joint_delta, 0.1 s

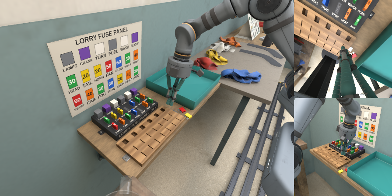R joints 54 -66 36 93 -2 58 -86, 544 8 85, 0 18 -98, 96 -28 -6, 2. Torso joints 726. Base. Camera 265 519 542, 50 -62 -61, -76 -65 3

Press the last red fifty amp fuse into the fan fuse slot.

R531474495547425462425499 T499 B500500500
